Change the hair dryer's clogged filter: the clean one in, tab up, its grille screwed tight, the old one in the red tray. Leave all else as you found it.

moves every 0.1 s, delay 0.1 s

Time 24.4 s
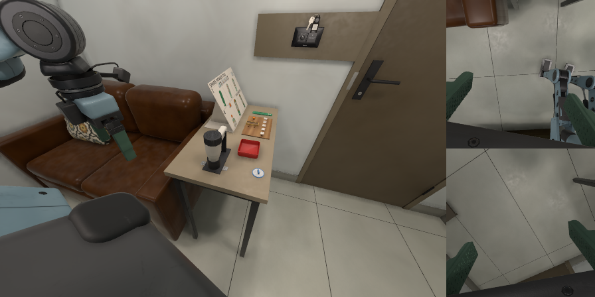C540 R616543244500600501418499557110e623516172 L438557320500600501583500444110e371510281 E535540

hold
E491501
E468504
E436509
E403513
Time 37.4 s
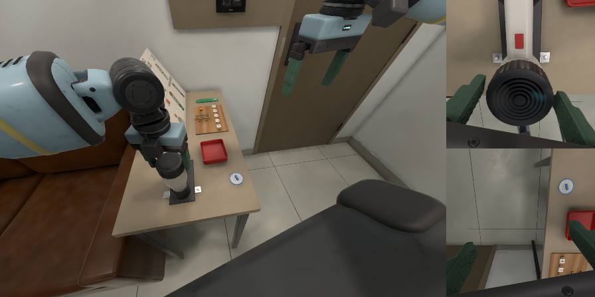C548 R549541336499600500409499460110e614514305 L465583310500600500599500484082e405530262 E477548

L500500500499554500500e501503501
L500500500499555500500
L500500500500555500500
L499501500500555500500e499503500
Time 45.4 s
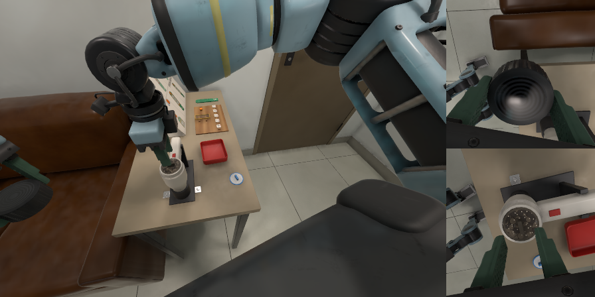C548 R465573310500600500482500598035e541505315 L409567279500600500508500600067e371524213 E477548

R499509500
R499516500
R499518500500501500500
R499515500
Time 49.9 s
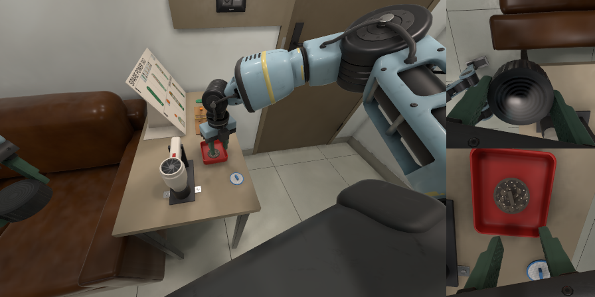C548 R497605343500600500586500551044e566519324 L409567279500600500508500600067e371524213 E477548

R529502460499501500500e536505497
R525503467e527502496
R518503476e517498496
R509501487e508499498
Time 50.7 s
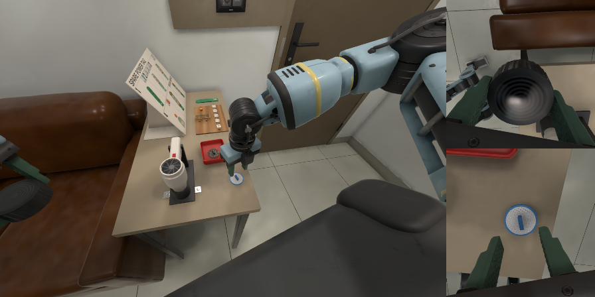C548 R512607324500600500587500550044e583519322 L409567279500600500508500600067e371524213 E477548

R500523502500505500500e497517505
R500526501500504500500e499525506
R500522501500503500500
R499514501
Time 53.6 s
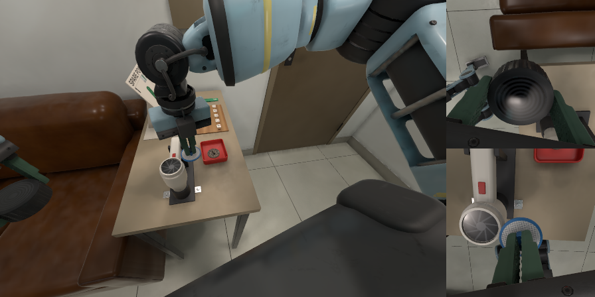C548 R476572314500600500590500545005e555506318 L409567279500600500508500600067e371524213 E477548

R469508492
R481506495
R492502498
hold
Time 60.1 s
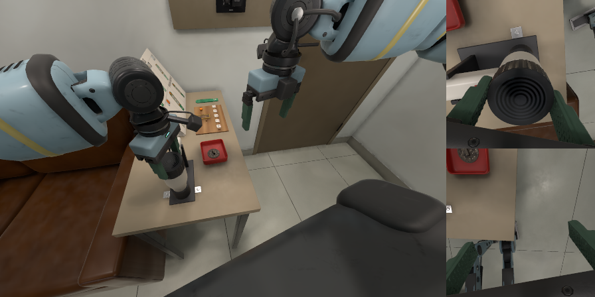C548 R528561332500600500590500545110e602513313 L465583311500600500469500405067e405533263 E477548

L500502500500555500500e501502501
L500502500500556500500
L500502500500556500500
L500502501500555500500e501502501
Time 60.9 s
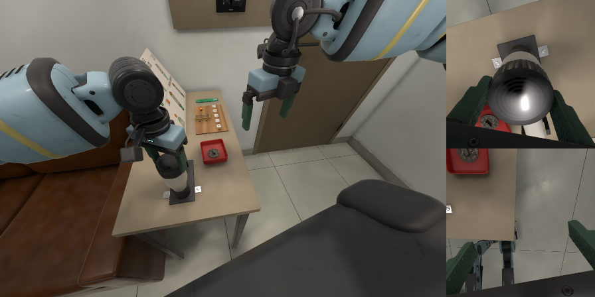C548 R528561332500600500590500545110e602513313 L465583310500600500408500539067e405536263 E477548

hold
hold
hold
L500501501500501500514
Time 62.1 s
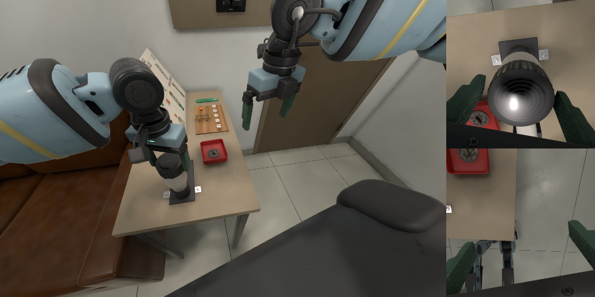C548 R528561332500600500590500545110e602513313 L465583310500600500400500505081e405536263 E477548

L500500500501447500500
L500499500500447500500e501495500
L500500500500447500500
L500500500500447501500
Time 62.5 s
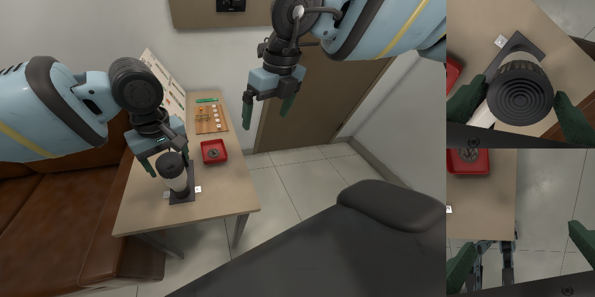C548 R528561332500600500590500545110e602513313 L465583310500600500427500432081e405535263 E477548

L500502500500447501500
L500500500500447500500e501494500
L500500500501447500500
L500500500501447500500
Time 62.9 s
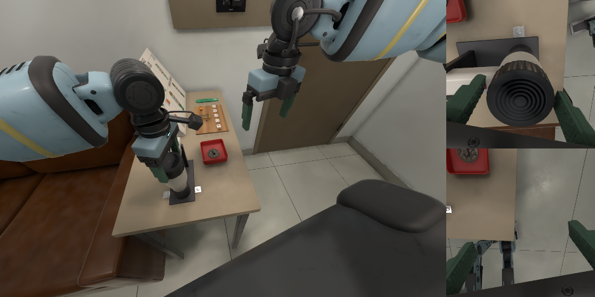C548 R528561332500600500590500545110e602513313 L465583310500600500499500400081e405533263 E477548

L500501500500447500500
L500500500500447500500e501495500
L500500500500447500500
L500500500500447500500
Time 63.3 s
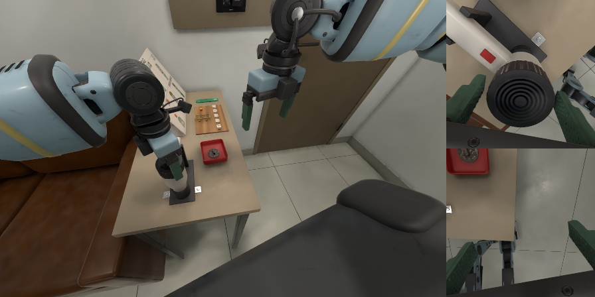C548 R528561332500600500590500545110e602513313 L465583310500600500571500430081e405532262 E477548

L500500500500447500500e501495500
L500500500501447500500
L500500500501447500500
L500500500500447500500e500494500
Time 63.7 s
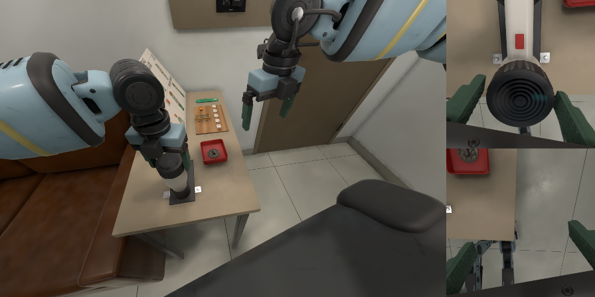C548 R528561332500600500590500545110e602513313 L465583310500600500600500503081e405530262 E477548

L500500500500447500500
L500500500500447500500
L500501500500447500500e501494499
L500500500500459500500
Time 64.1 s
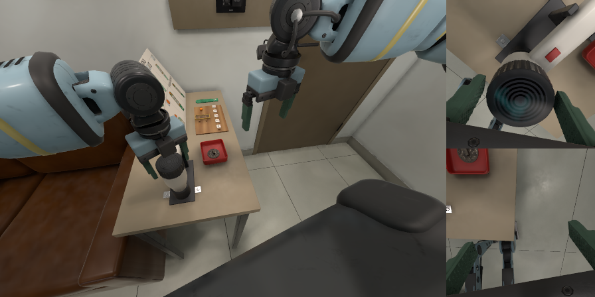C548 R528562332500600500590500545110e602513313 L465584311500600500567500574081e405528262 E477548

L500499500500480500500
L500499500
hold
L500500500500500500460
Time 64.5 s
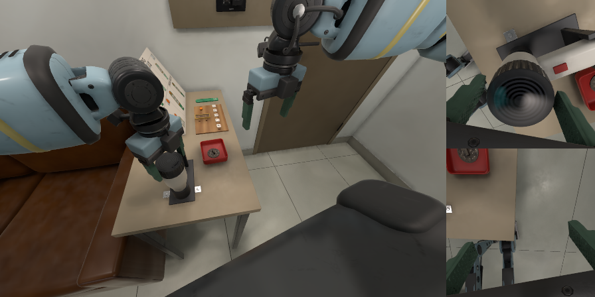C548 R528560332500600500590500545110e602513313 L465583310500600500544500590081e406526262 E477548

L500500500500500500460
L500500500500500500460
L500500500500500500490
L500500500500507500490
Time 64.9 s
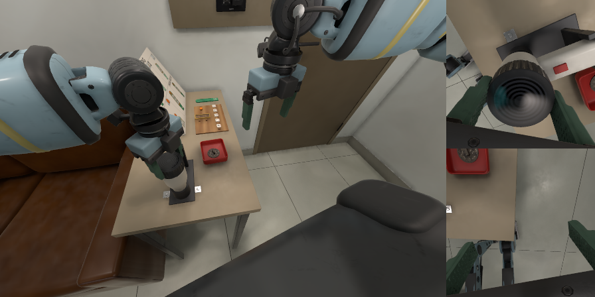C548 R528561332500600500590500545110e602513313 L465583310500600500543500590068e406526261 E477548

L500500500500520500490
L500500500500533500500
L500501500500543500500e501501501
L500501500500548500500
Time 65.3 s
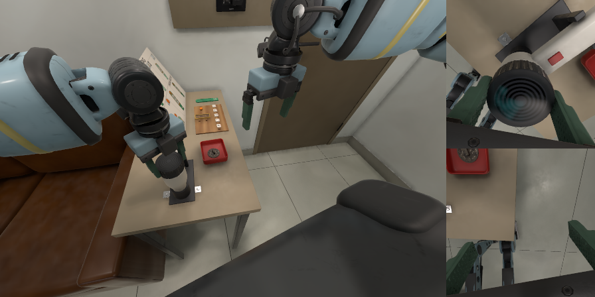C548 R528561332500600500590500545110e602513313 L465583310500600500573500568068e405527262 E477548

L500501500500550500500
L500501500500551500500
L500501500499550500500e500505501
L500501500499550500500
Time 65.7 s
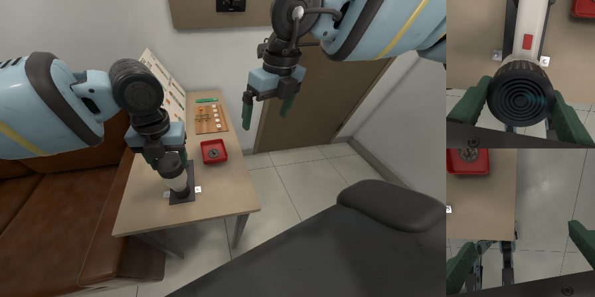C548 R528561332500600500590500545110e602513313 L465583310500600500600500499068e405530262 E477548

L500501500500551500500e502503502
L500501500500551500500
L500501500500550500500
L500501500500550500500e501502501
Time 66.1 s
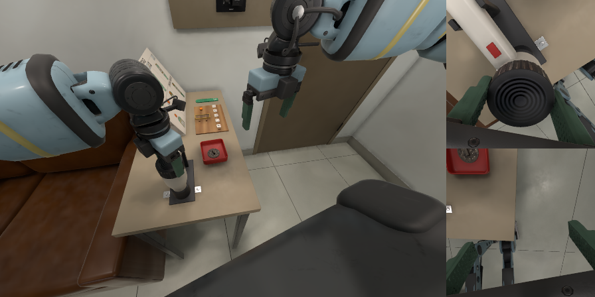C548 R528561332500600500590500545110e602513313 L465583310500600500572500430068e405531262 E477548

L500501500500551500500
L500501500500551501500
L500501500500551501500
L500501501500551500500e501502501
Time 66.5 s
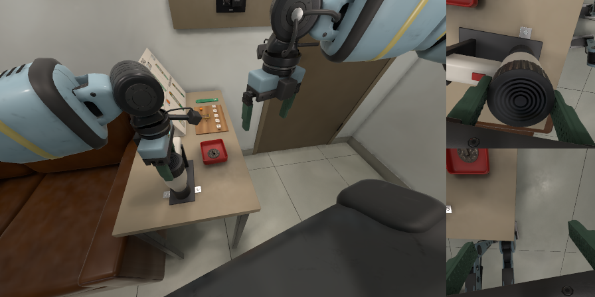C548 R528561332500600500590500545110e602513313 L465584310500600500503500400068e405534263 E477548

L500501501500550500500
L500501500500550500500
L500501500500551500500e501502501
L500501500500551500500
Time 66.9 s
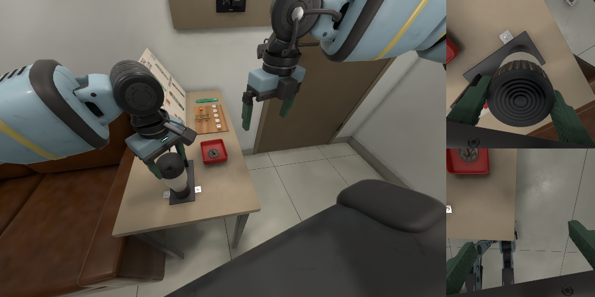C548 R528561332500600500590500545110e602513313 L465584310501600500433500426068e405535263 E477548

L500501500500550500500
L500501500500549500500e501502501
L500501500500548500500
L500501500500542500500
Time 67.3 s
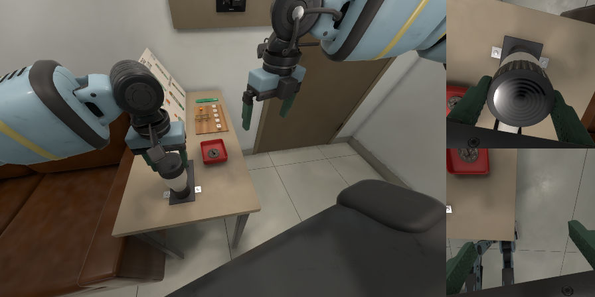C548 R528561332500600500590500545110e602513313 L465584310501600500400501491068e405536263 E477548

L500501500500533501500
L501501500500522501500
L501500500500512500500
L501500500e499497499
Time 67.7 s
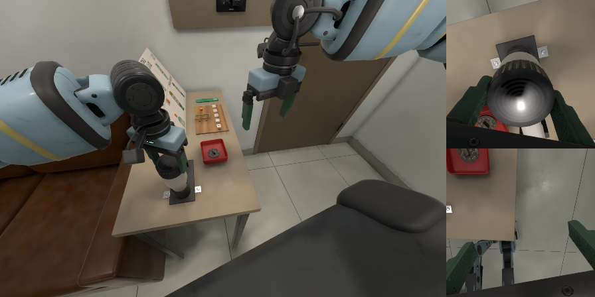C548 R528561332500600500590500545110e602513313 L465584310500600500404500529068e405537263 E477548

hold
hold
L501500499500525500500
L501500499500544500500
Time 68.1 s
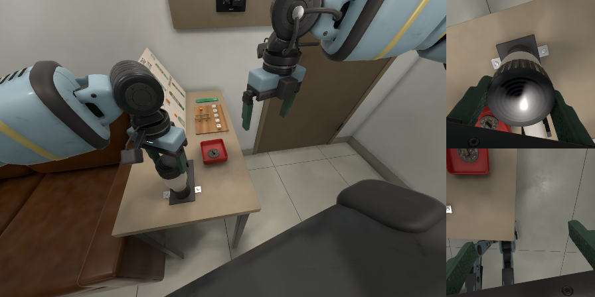C548 R528561332500600500590500545110e602513313 L465584310500600500406500534068e405536263 E477548

L500500500500533501490
L501500500500514501490
L500500500500505500490
L500500500
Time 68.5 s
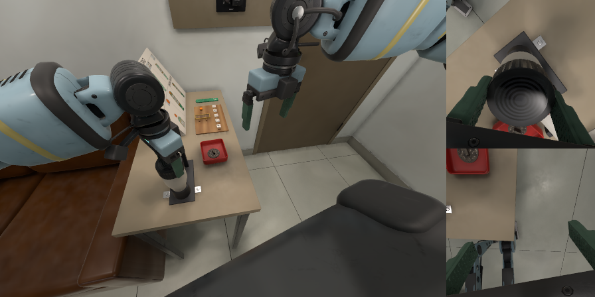C548 R528561332500600500590500545110e602513313 L465584310500600500424500565067e405537263 E477548

hold
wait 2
L501500500500503501525
hold
hold
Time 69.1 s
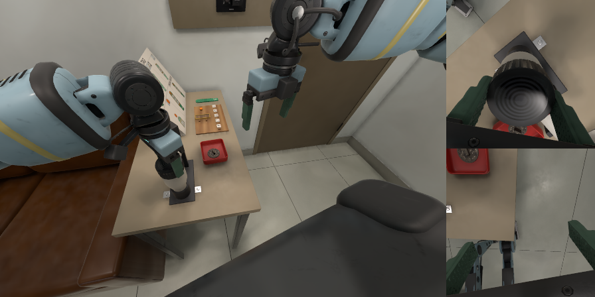C548 R528561332500600500590500545110e602513313 L465584310500600500424500565067e405537263 E477548

hold
L499498500
L499487500e500489499
L498473499500500500518
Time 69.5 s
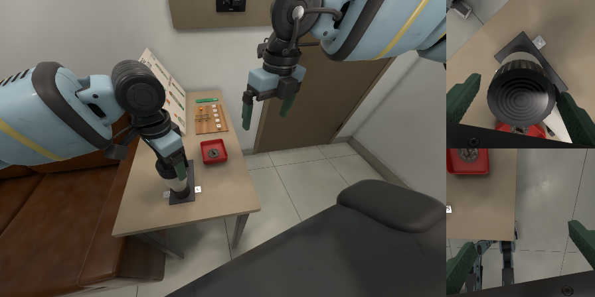C548 R528561332500600500590500545110e602513313 L466584310500600500426500567092e405537263 E477548

L492465496500497500500
L484464491500494500500
L473471485500490500500
L466480482500488500500e472491477
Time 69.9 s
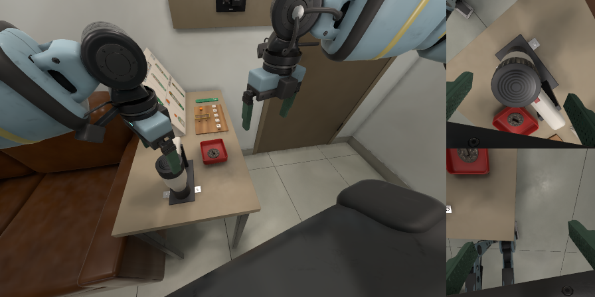C548 R528561332500600500590500545110e602513313 L462570308500600500423500563110e403530261 E477548

L470487484500490500500e476493479
L479491488500492500500e484496485
L490496493e493498493
L497498498
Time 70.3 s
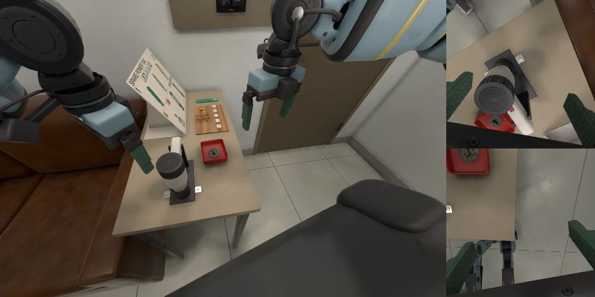C548 R528561332500600500590500545110e603513313 L450563302500600500414500551110e393527252 E477548

hold
hold
hold
hold
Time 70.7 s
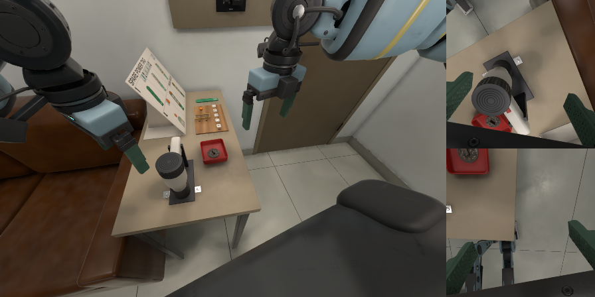C548 R528561332500600500590500545110e602513313 L449562301500600500413500550110e393526251 E477548

hold
hold
hold
hold
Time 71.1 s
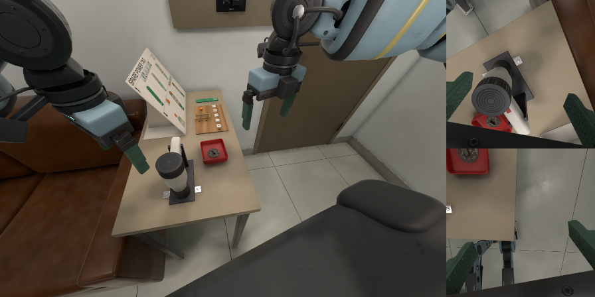C548 R528561332500600500590500545110e602513313 L449562301500600500413500550110e393526251 E477548

hold
hold
hold
hold
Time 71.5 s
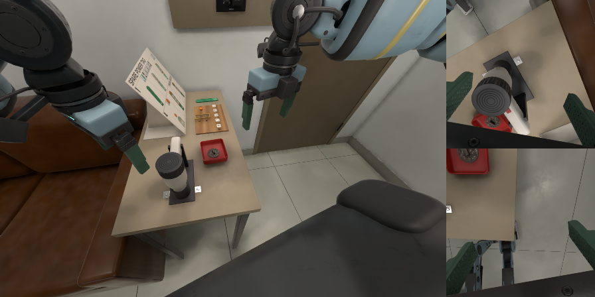C548 R528561332500600500590500545110e602513313 L449562301500600500413500550110e393526251 E477548

done
